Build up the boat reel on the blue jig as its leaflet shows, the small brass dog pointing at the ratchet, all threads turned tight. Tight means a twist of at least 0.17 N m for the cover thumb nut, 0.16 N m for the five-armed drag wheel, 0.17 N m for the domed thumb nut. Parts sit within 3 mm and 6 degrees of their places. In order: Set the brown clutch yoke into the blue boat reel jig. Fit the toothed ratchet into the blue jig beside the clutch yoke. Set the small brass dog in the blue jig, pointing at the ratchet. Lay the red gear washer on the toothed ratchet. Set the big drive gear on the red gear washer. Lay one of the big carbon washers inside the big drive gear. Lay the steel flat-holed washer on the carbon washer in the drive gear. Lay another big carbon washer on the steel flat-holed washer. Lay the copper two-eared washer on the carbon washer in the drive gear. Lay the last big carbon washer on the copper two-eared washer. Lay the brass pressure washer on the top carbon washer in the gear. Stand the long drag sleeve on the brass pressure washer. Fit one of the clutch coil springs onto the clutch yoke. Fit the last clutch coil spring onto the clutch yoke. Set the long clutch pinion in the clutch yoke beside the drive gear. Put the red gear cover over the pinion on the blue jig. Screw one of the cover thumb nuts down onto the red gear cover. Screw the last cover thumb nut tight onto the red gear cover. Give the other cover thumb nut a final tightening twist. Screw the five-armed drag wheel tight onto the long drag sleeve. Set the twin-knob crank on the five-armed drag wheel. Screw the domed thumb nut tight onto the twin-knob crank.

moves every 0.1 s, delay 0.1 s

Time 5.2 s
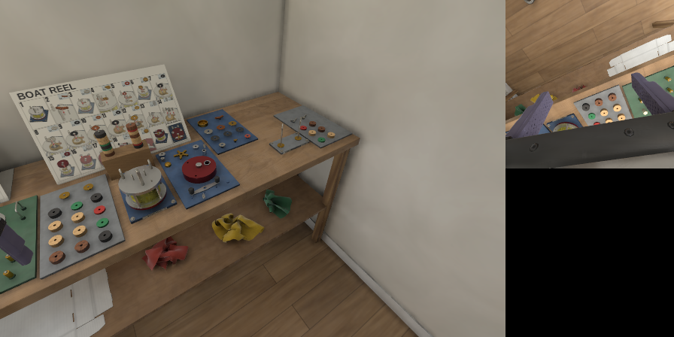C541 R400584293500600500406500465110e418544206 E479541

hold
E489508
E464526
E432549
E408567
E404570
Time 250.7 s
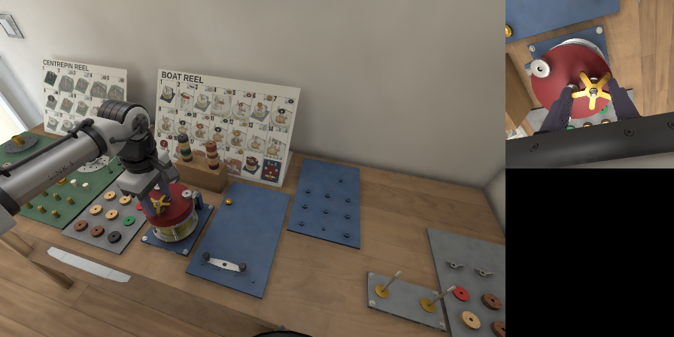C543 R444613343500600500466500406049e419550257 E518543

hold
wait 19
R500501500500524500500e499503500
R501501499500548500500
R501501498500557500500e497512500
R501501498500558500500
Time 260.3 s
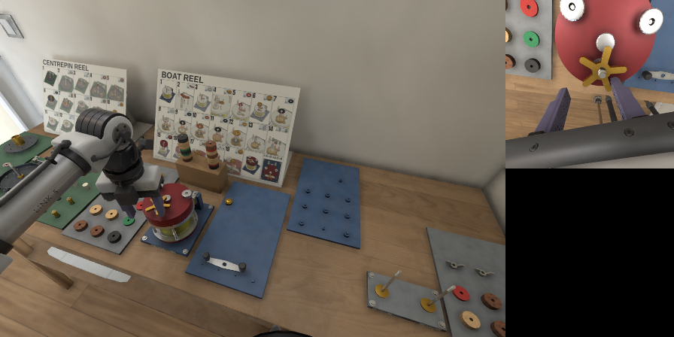C543 R438613336500600500600500506057e415567249 E518543

R484500501
R486500504
R488500505e500497501
R490500506e500497500
R492500506e500498500
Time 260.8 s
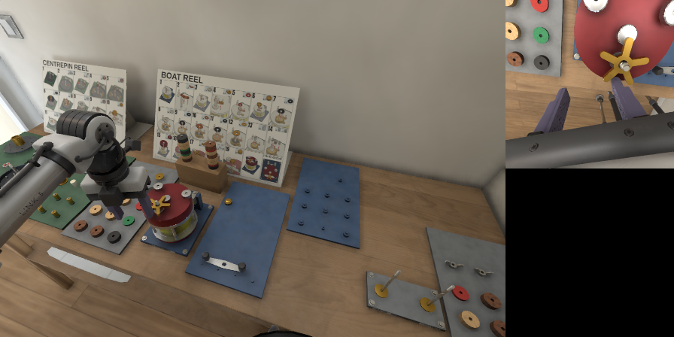C543 R432614336501600499600499504059e414568248 E518543

hold
R494500505
R496500503
R499500501
R502500500
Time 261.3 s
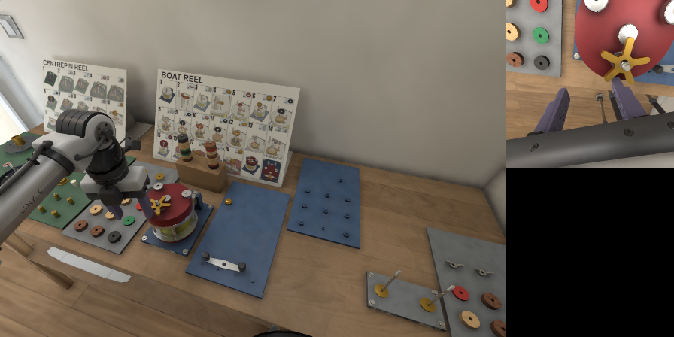C543 R432613336502600499600498503058e414568249 E518543

R502500500
R502500500
hold
hold
hold
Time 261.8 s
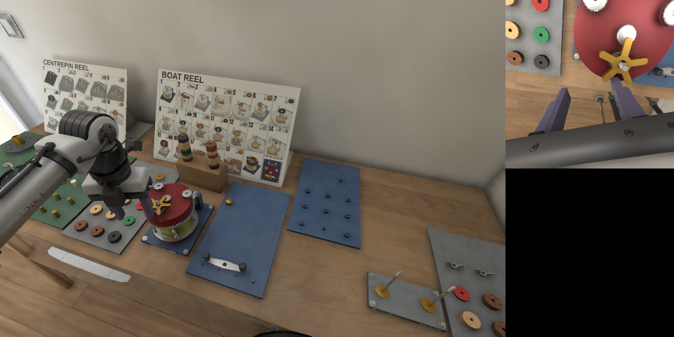C543 R433613335500600500600500505057e415568248 E518543

hold
R500494500
R502487499
R512485496500497500500e501490499
R523488494500493500500e501489498
R533495491500486500500e501492499
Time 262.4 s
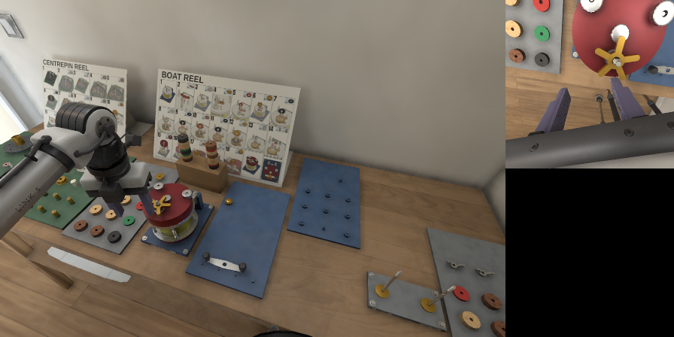C543 R435609335500600500600500507057e415565248 E518543

R539502489500479500500e501494500
R542507488500475500500e500495499
R542511488500473500500e501495504
R541514488500472499500e501496505
R540517489500472499500e501496508
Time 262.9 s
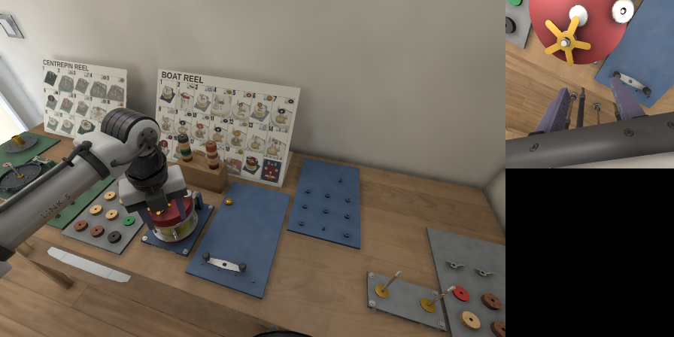C543 R456610329499600500590500544057e415562248 E518543

R538519489500472499500e501497510
R537521489500472500500e501498514
R535524490500471500500e501498516
R533527491500472499500
R528531492500477499500
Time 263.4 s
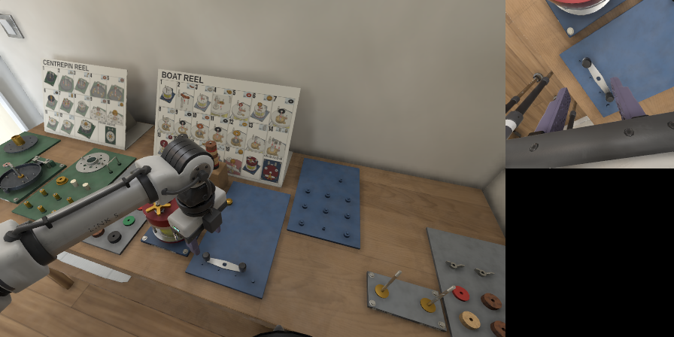C543 R476621322500600501555500583057e416560254 E518543

R522532494500483500500
R514527497500490500500
R506519499500496500500
R501509499
hold
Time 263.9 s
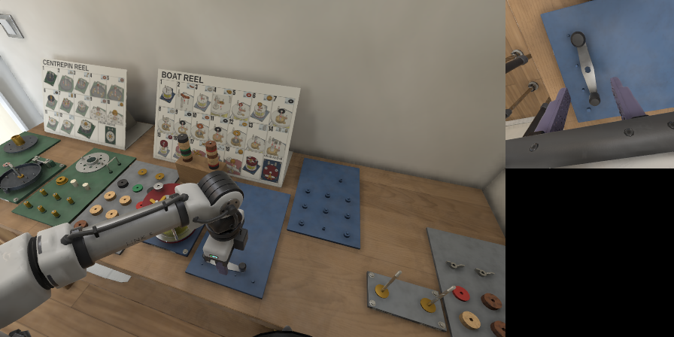C543 R486636319500600500531500595057e416565263 E518543

R500500500
hold
R500500500500500500474
R500502500
R500504501500499500500
R500508501
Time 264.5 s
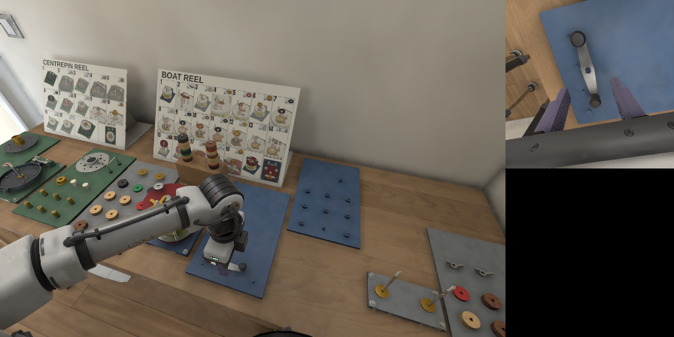C543 R487637319500600501531499595057e416566263 E518543

R500511500e500503502
R500512500e500503502
R500513500e500506502
R500513501e499507501
R500511500e500504502
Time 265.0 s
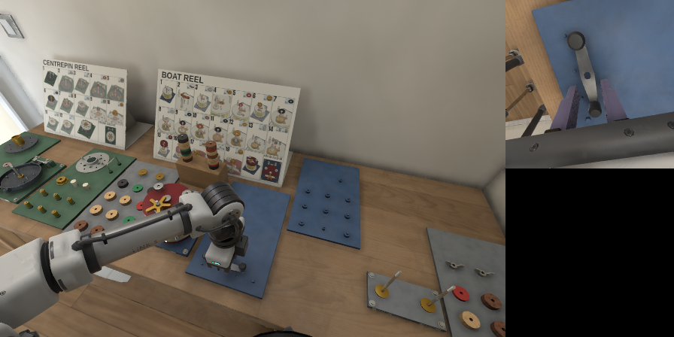C543 R487642319500600500530499595031e416568264 E518543

R500506500e500503501
hold
hold
hold
R500500500500500500484
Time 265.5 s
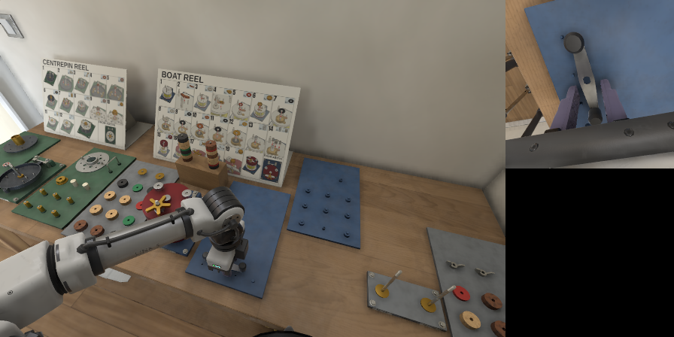C543 R487645319500600500530499595031e416569264 E518543

hold
hold
hold
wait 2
R500499500
R500496500
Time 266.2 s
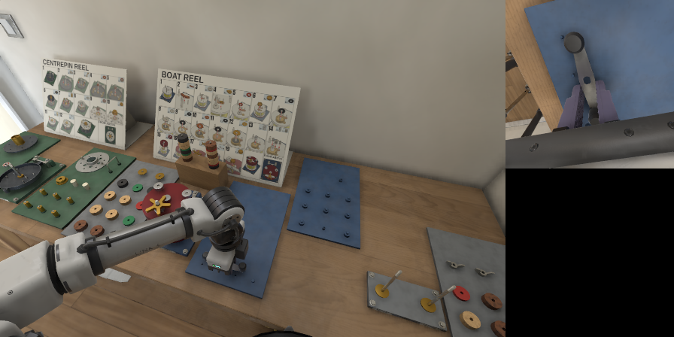C543 R487645319501600500530499595018e416569264 E518543

R500490500
R500480500
R499470500
R495458502
R489450506e502474488
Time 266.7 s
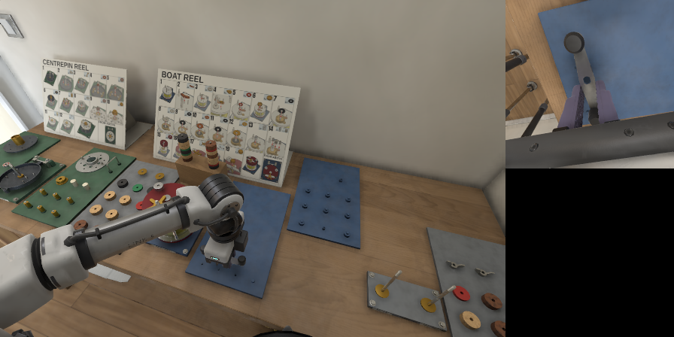C543 R486635319500600501530499595018e416565263 E518543

R481449510499501499500e502476486
R474453514e502481486
R465460519500501500500e501488487
R458468523e501493491
R453477525e500497495
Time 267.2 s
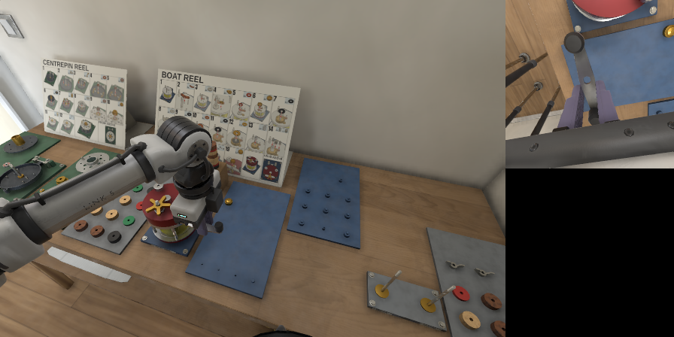C543 R472610327501600500531500595018e417555256 E518543

R452485525500501500500e500499499
R456493524e500502503
R462500521e500504505
R474505514
R485507508
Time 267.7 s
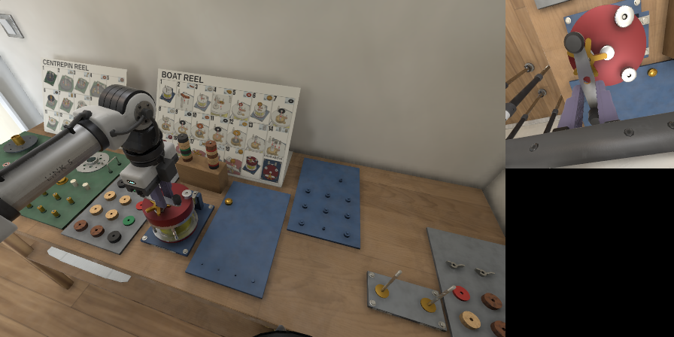C543 R449605340501600500532500595018e417555255 E518543

R494505503
R499502501500500501500
hold
R500500500
R500501500
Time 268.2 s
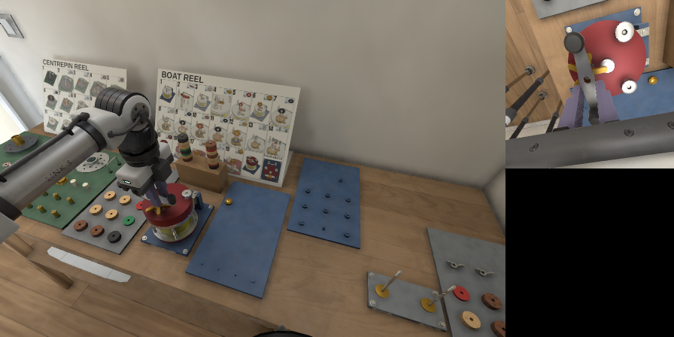C543 R447607341500600500532500595018e417556256 E518543

R500503500
R500506500
R500508500
R500508500
R500508500
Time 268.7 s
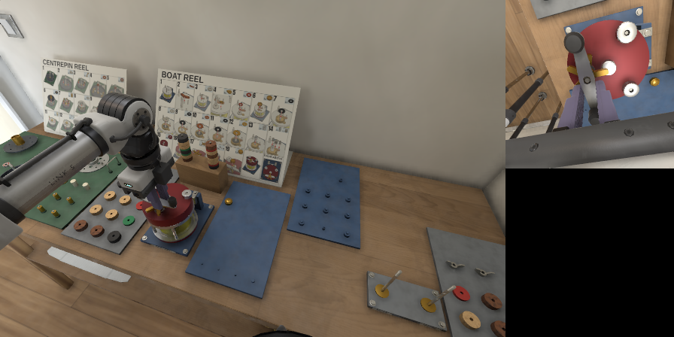C543 R447610341500600500532500595018e417558256 E518543

R500506500
R500504500
hold
R500500500
hold
R500500500500500500518
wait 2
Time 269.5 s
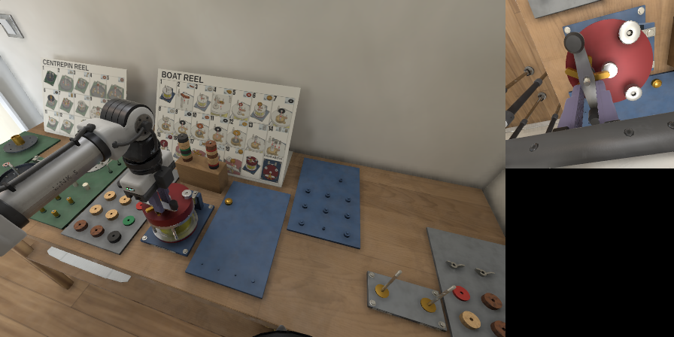C543 R447612341500600500532500595018e416559256 E518543

hold
hold
hold
R500498500
R500493500
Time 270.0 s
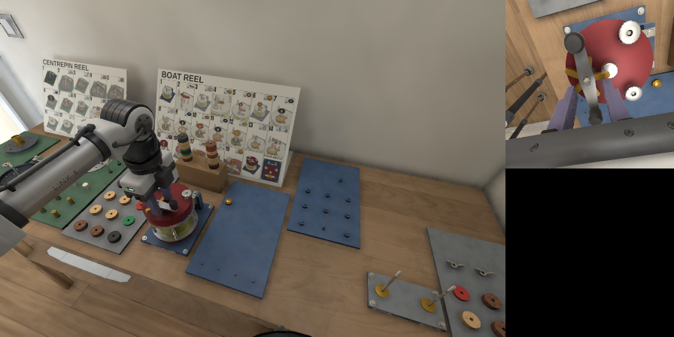C543 R447612341500600500532500595036e416559256 E518543

R501486500e502490500
R503477502500498500500e503485502
R508472506500495500500e505482508
R516478513500488500500
R523489520500482500500
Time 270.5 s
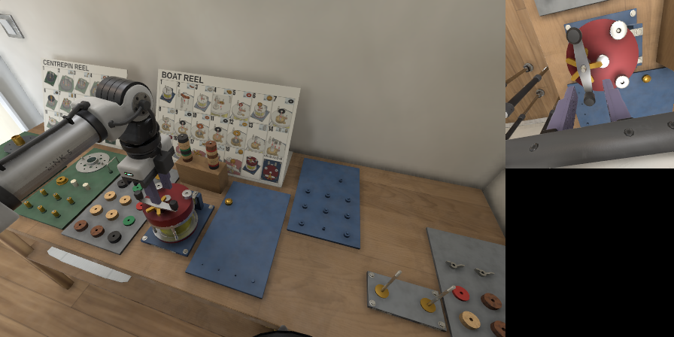C543 R450602343500600500527500596036e418554258 E518543

R526500523500476500500
R526508522500472500500e508492526
R524513521500471500500e509493526
R523515521500471500500e509496526
R523518520500471500500e509499525
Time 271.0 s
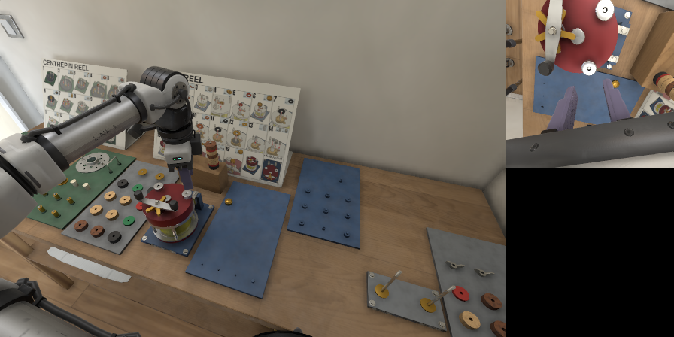C543 R463604354500600500479500598036e422549272 E518543

R522521519501471500500e509500523
R520523517501471500500e509503523
R519524516500471500500e509505523
R518526515500471499500e509506522
R516527514500471500500e508508520
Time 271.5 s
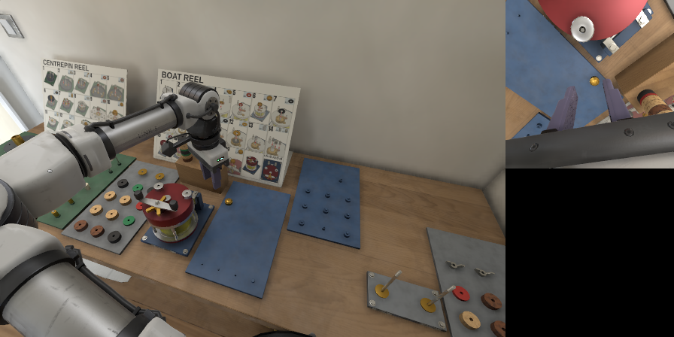C543 R474616364500600500432500573036e428549285 E518543

R514529513500471500500e508507518
R513531511501472500500
R510534509501476500500
R508535507500481500500
R505528504500488500500
